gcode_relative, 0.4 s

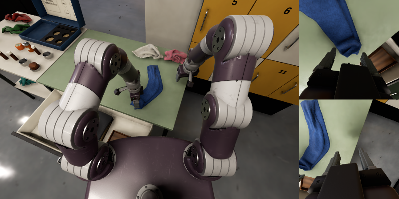R 498 -195 260, 27 0 -96, 13 -99 4, 60. L 404 78 175, 1 -1 -100, -99 -13 -1, 80. Base. Head 0 60. Camera 9 -1 868, 50 0 -87, 0 -100 0

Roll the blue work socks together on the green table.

T2 G91 G1 X0.9 Y-1.3 Z-1.1 A0.1 B0.1 C16.6 S89.5
